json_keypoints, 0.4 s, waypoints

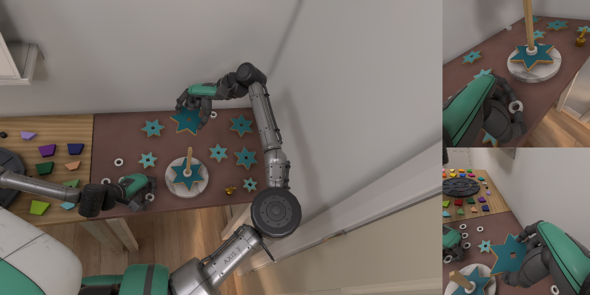R 569 -276 1013, -32 25 -91, 61 79 0, 41, tips 16 9 124, 15 85 125, 6 45 63, -10 42 56, -22 42 51. L 396 -170 819, -13 -37 -92, -94 33 0, 10, tips 18 -29 107, 19 -63 108, 6 -45 63, -10 -43 56, -22 -41 51. Base. Camera 103 -249 1667, 49 -15 -86, -3 -99 15
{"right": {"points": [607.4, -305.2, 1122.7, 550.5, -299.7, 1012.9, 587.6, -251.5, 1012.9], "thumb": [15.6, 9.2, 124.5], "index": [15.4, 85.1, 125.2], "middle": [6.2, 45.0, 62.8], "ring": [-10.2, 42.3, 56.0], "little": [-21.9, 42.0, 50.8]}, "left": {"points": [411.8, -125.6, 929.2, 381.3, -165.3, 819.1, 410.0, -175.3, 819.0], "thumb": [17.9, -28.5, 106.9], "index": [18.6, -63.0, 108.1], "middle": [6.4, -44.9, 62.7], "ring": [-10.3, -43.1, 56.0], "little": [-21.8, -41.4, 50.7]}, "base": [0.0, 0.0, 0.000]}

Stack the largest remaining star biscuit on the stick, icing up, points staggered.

{"right": {"points": [563.5, -287.3, 1156.2, 508.9, -291.1, 1047.0, 525.6, -248.5, 1046.8], "thumb": [15.9, 23.0, 123.5], "index": [16.3, 71.4, 124.3], "middle": [6.3, 44.5, 63.3], "ring": [-10.6, 42.0, 56.3], "little": [-21.5, 42.0, 50.7]}, "left": {"points": [412.0, -124.5, 927.0, 385.8, -166.9, 817.4, 404.6, -173.7, 817.4], "thumb": [17.4, -32.6, 104.7], "index": [19.1, -54.9, 104.9], "middle": [6.4, -44.6, 62.8], "ring": [-9.8, -42.2, 55.9], "little": [-21.4, -41.4, 50.6]}, "base": [0.5, 0.0, 0.000]}
